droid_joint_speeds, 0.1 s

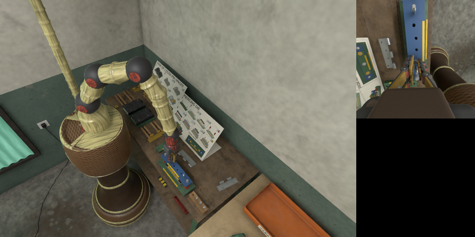R joints 39 29 30 107 -1 15 39, 393 -295 953, -1 0 -100, -98 -22 1, 10. Torso joints 415. Base. Camera 113 -937 2173, 29 58 -76, 91 -41 3

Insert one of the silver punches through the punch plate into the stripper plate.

[0.00, 0.05, 0.02, -0.03, 0.00, -0.03, -0.01, 1.00, 0.000, 0.000, 0.000, 0.00]
